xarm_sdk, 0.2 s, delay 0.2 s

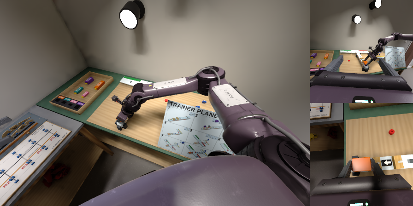R 531 53 95, 35 42 -84, 77 -64 0, 55. L 449 398 328, 48 -88 -7, -87 -48 10, 110. Base. Head -20 50. Camera 127 -24 658, 60 -22 -77, -35 -94 0
right.set_servo_cartesian([530.9, 53.4, 95.3, -179.9, -33.0, 49.9])
right.set_gripper_position(427)
left.set_servo_cartesian([448.7, 397.9, 327.8, 123.6, -82.8, -4.9])
left.set_gripper_position(850)
base.move(0.0, 0.0, 0.0)
head.move(-20.4, 50.4)

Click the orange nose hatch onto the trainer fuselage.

right.set_servo_cartesian([531.2, 52.5, 93.9, -179.9, -33.0, 49.9])
right.set_gripper_position(270)
left.set_servo_cartesian([448.7, 398.1, 327.6, 123.5, -82.8, -4.8])
base.move(-0.1, -0.1, 0.0)
